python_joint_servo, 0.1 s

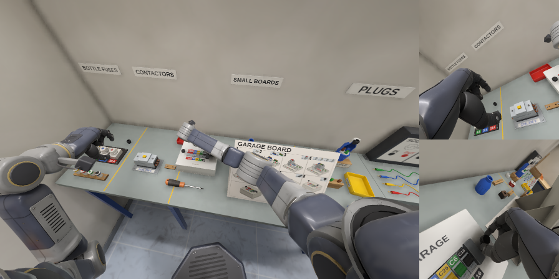R joints -8 58 -57 41 14 -109 125, 564 -102 100, -1 -4 -100, 5 -100 4, 7, tips 15 32 124, 18 62 126, 6 45 63, -10 43 56, -22 42 51. L joints 51 31 -24 126 39 -94 -6, 467 284 347, 38 -6 -92, -91 14 -39, 32, tips 15 -15 124, 15 -78 126, 7 -44 74, -10 -40 66, -22 -39 59. Torso joints 685. Base. Camera 112 -11 725, 66 -10 -74, -15 -99 0
right.servo_j([-0.142, 1.012, -0.994, 0.722, 0.249, -1.909, 2.179])
right.gripper.move(0.007)
right.move_thumb(0.015, 0.032, 0.124)
right.move_index(0.018, 0.062, 0.126)
right.move_middle(0.006, 0.045, 0.063)
right.move_ring(-0.010, 0.043, 0.056)
right.move_little(-0.022, 0.042, 0.051)
left.servo_j([0.882, 0.546, -0.411, 2.208, 0.686, -1.637, -0.112])
left.gripper.move(0.032)
left.move_thumb(0.015, -0.015, 0.124)
left.move_index(0.015, -0.078, 0.126)
left.move_middle(0.007, -0.044, 0.074)
left.move_ring(-0.010, -0.040, 0.066)
left.move_little(-0.022, -0.039, 0.059)
torso.move(0.685)
base.move(0.000, 0.000, 0.000)

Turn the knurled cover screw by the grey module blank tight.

right.servo_j([-0.106, 0.997, -1.035, 0.787, 0.244, -1.896, 2.130])
right.gripper.move(0.000)
right.move_thumb(0.014, 0.032, 0.124)
right.move_index(0.018, 0.063, 0.126)
right.move_little(-0.021, 0.041, 0.051)
left.gripper.move(0.031)
left.move_little(-0.021, -0.039, 0.059)
